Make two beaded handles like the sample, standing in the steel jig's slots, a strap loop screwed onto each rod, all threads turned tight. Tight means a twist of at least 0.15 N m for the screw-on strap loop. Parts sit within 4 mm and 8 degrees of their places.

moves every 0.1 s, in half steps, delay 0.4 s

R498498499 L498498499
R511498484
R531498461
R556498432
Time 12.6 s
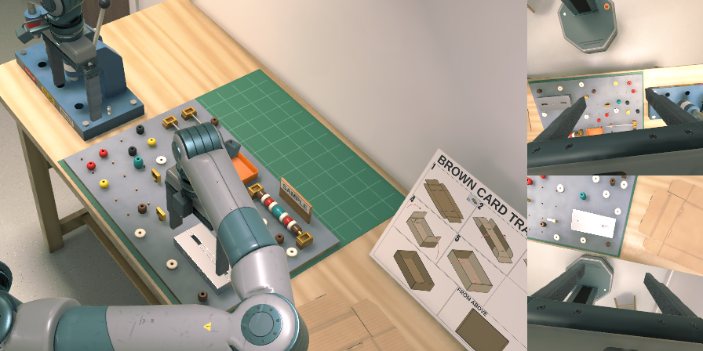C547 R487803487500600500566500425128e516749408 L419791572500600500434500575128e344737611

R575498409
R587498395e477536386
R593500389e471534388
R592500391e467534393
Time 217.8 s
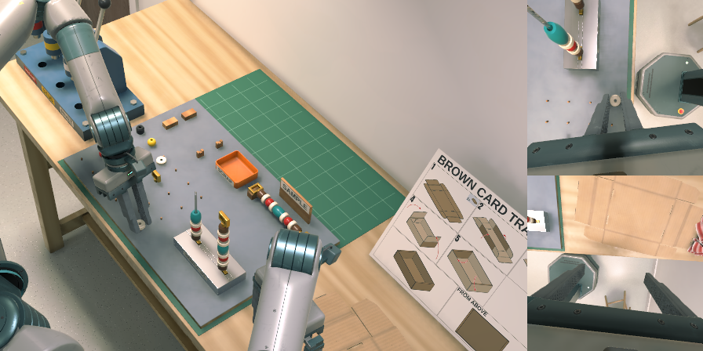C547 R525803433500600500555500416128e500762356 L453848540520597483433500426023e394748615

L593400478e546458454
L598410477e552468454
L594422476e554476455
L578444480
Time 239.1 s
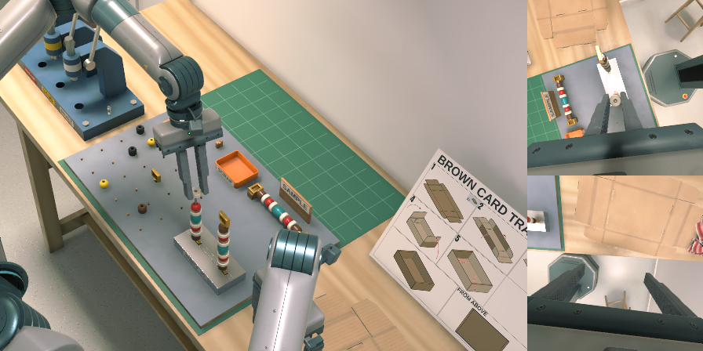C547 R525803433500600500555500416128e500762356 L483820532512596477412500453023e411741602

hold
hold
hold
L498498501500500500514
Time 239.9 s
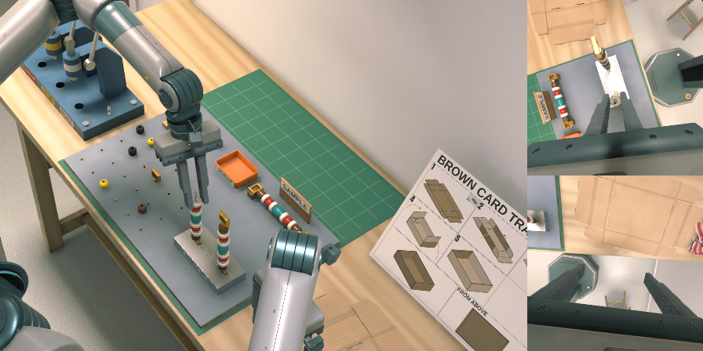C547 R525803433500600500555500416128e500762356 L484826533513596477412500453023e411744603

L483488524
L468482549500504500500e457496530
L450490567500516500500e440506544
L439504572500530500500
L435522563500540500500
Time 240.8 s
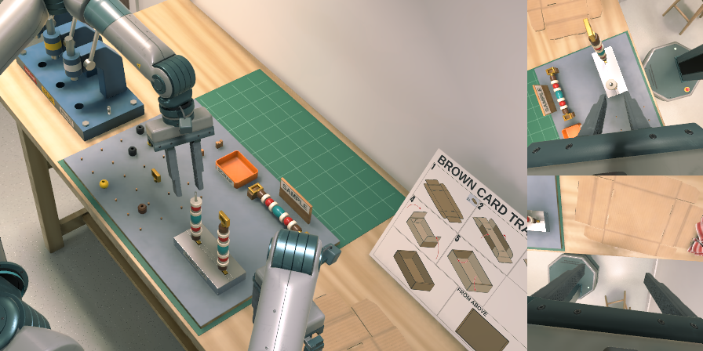C547 R525803433500600500555500416128e500762356 L475825544510596476406501465037e400746611

L445554528502550501500
L448556525500550500500e483538516
L446558523500550500500
L446560523500548500500
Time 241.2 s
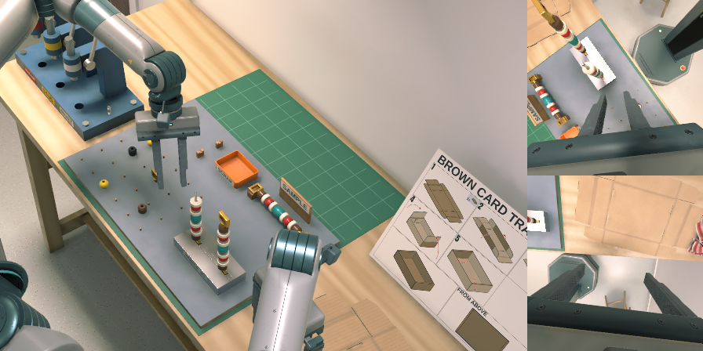C547 R525803433500600500555500416128e500762356 L466833550503597474400500491034e395754616

L446562523500546500500
L449562521500538500500
L454558516500526500500
L468540512502514501500
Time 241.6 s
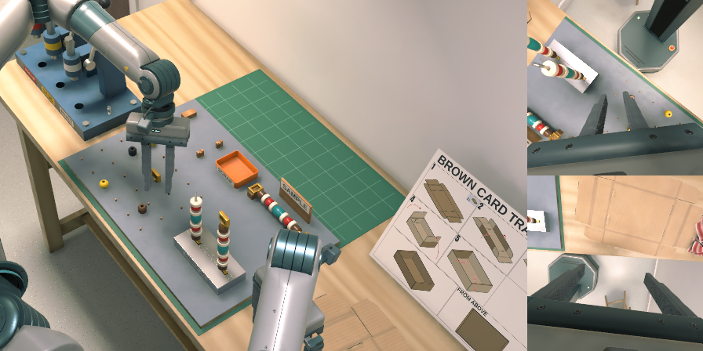C547 R525803433500600500555500416128e500762356 L459841554496597474401501516034e391760619

L482522505
hold
hold
hold
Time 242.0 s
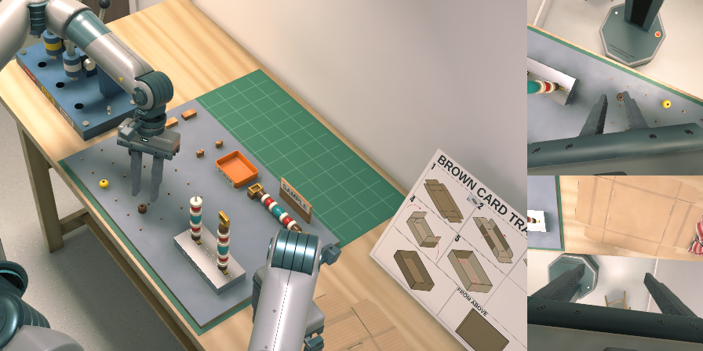C547 R525803433500600500555500416128e500762356 L451851557491597475407501536034e388766621

hold
L498528501
L498556501498500499500e511530497
L498564501
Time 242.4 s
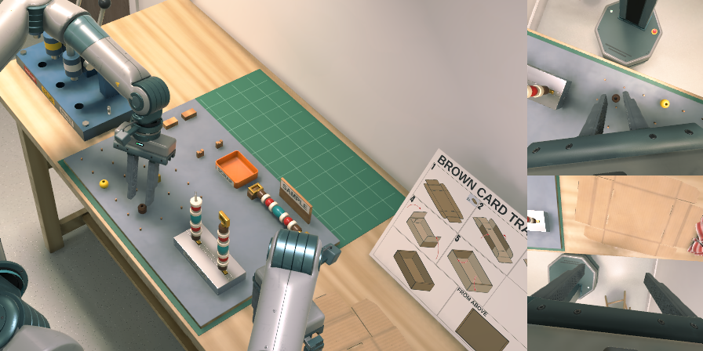C547 R525803433500600500555500416128e500762356 L450853557491597476407500537034e388767621

L498548501
L498524501500500500500
hold
hold
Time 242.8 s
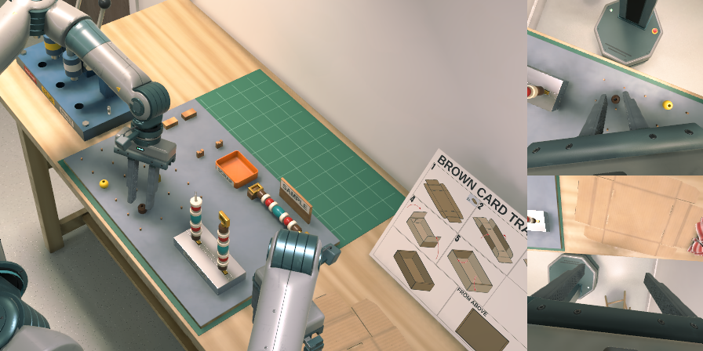C547 R525803433500600500555500416128e500763356 L450861558490597476407500538034e389770621

hold
L498498499500500500466
hold
hold
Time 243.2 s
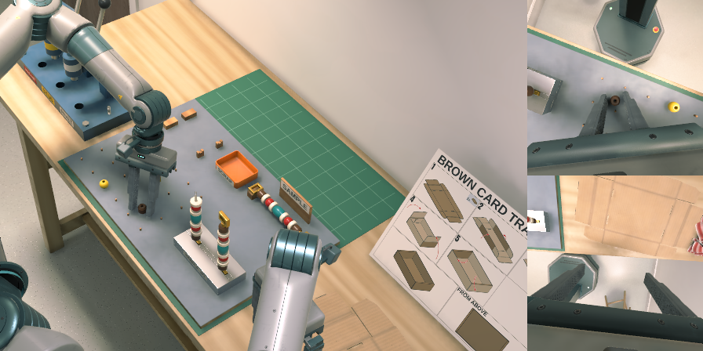C547 R525803433500600500555500416128e500763356 L449863558490597476407500538034e390772621

hold
L498484501
L498458501
L501424498
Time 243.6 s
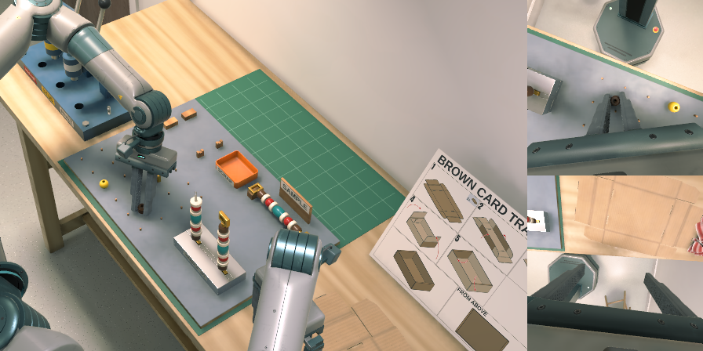C547 R525803433500600500555500416128e500763356 L450863558490596476407500538019e390772621

L506396493
L516382486e509436490
L527378476e524434482
L543382466e541434472
L553390457e553442465
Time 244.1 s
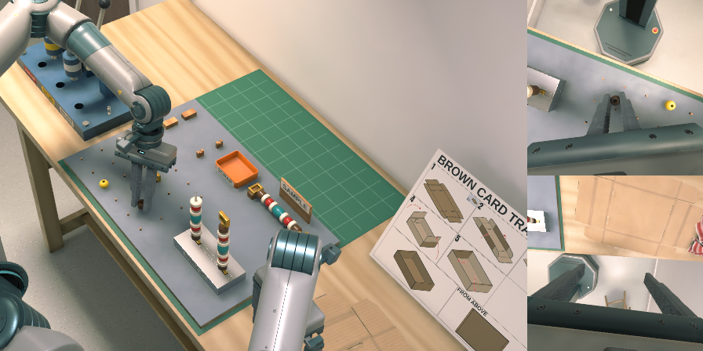C547 R525803433500600500555500416128e500763356 L450853557490597476407500537019e389767621

L564400447e566446456
L572410441e577452446
L580420437e583456440
L585424432
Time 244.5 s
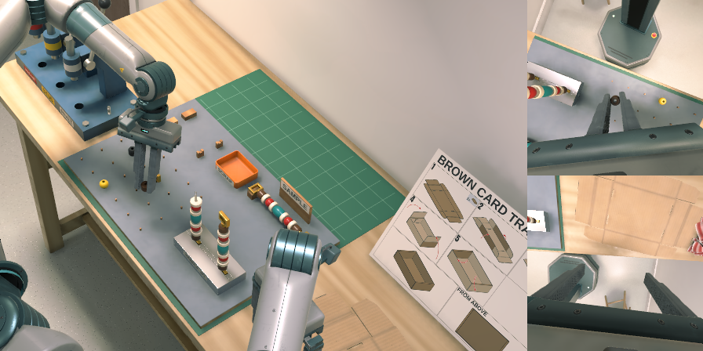C547 R525803433500600500555500416128e500762356 L456834553490597476407500538019e394756617

L581432433
L575442438
L561460450
L543484464
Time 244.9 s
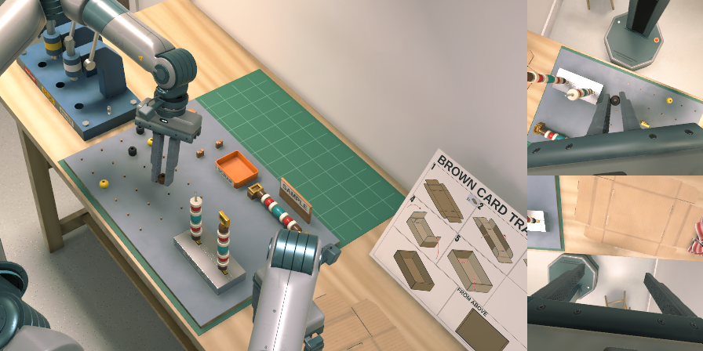C547 R525803433500600500555500416128e500762356 L467822544490596476407499538019e407748608

L524500480
hold
hold
L498500499
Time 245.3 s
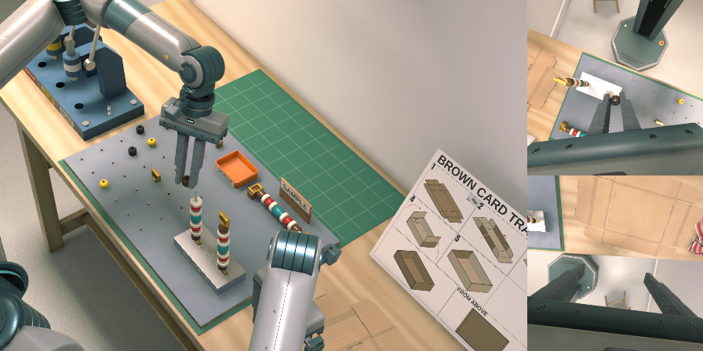C547 R526803433500600500555500416128e500762356 L481813534489596476407499538019e417745599

hold
hold
hold
hold
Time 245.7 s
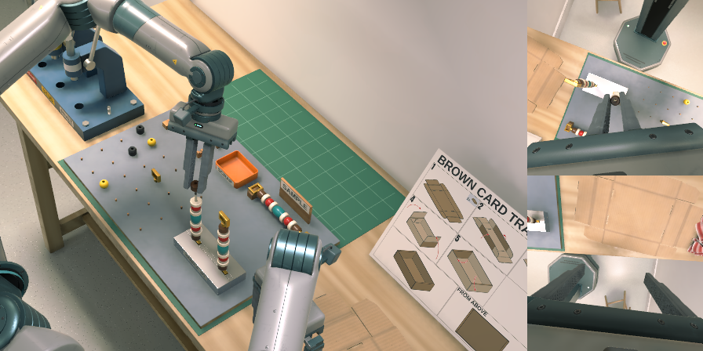C547 R525803433500600500555500416128e500762356 L482814533490596476407500538019e419745598

L498502501
L498506501
L498510499
L498512499
L496514499
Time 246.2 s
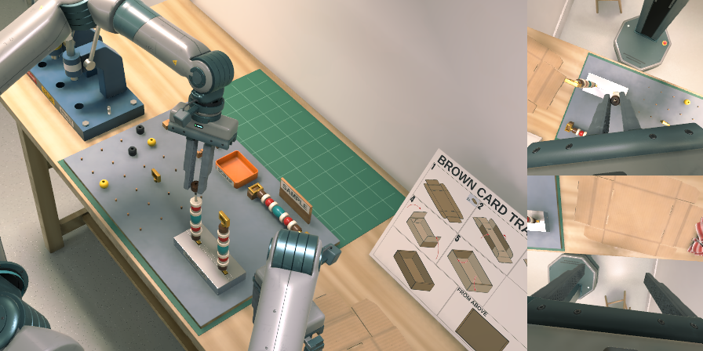C547 R525803433500600500555500416128e500762356 L482814533490596476407500538019e419746598

hold
hold
hold
hold
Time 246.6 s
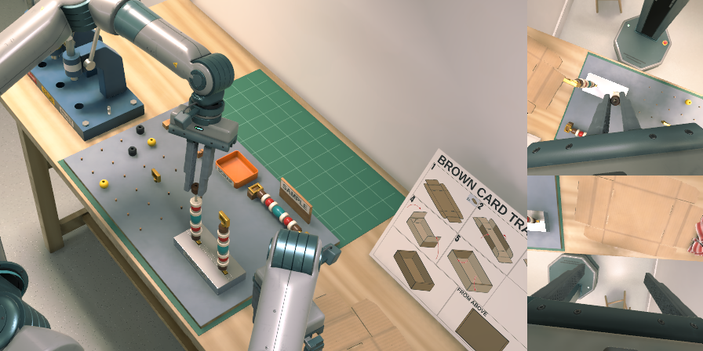C547 R525803433500600500555500416128e500762356 L483816533490596476407500538019e419747598

L498512501
L498524501e504510499
L498532501
L498528501
L498518501501500498500
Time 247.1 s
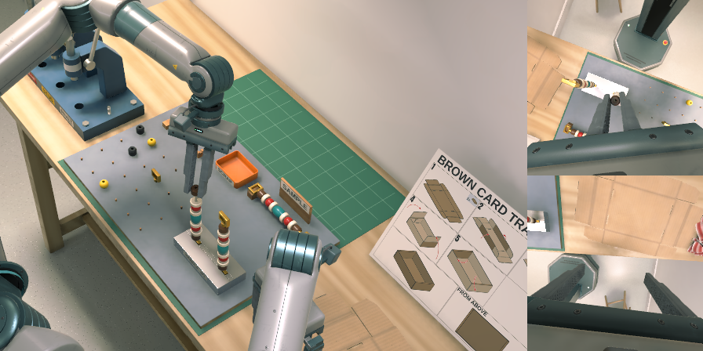C547 R525803433500600500555500416128e500762356 L482817533490597476407500538019e419747598

hold
hold
hold
L496498501500500500514
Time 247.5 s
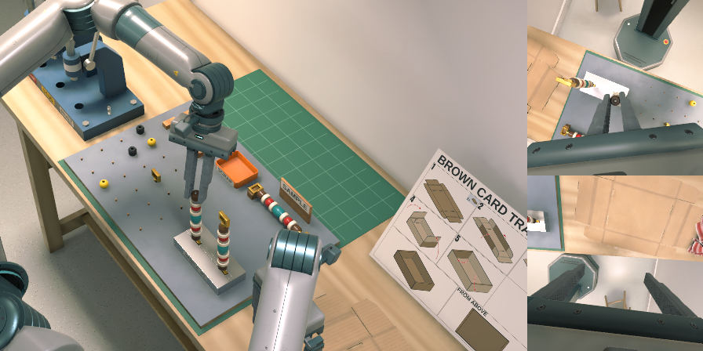C547 R525803433500600500555500416128e500762356 L482822533490597476407500538019e420749598

hold
hold
hold
L499498504
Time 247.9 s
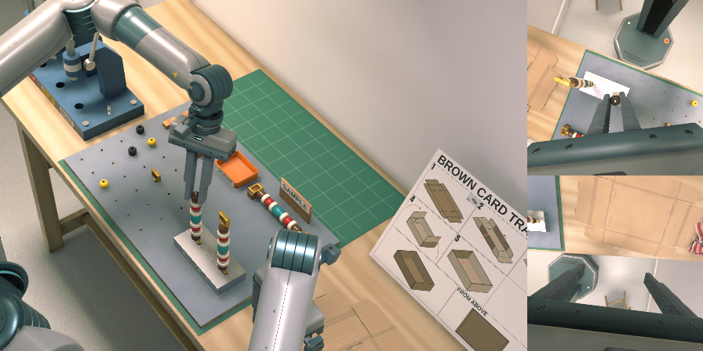C547 R525803433500600500555500416128e500762356 L482822533490597476407500538034e419749598

L506490524
L513486549500498500500
L506496576502488499500
L489514594505474497496
L465538604511452497500e429500555
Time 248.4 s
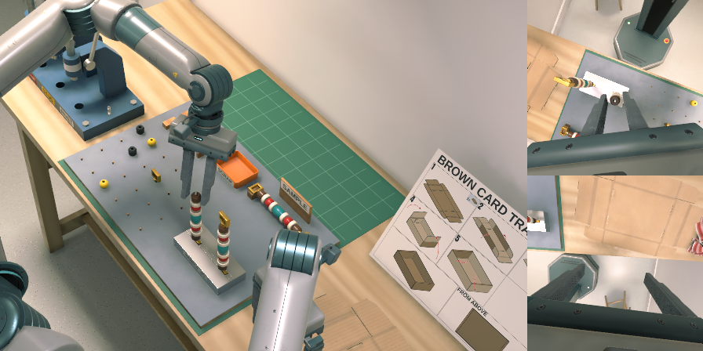C547 R525803433500600500555500416128e500762356 L483822534490597476407500538033e419749598

L448556606516434496497
L435568602519422497500
L429574599521418500500
L426578596522418502500
